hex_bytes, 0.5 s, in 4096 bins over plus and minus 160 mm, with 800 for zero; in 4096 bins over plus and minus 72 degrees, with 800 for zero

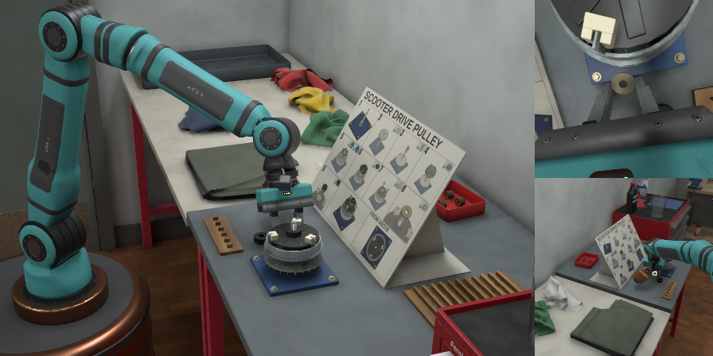R 41 769 1342, 12 92 -37, -96 0 -29, 35. Base. Camera 786, 0 42 91, 100 1 0

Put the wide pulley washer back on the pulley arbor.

8077FB6ED7FC7FC7FEFFD800800800
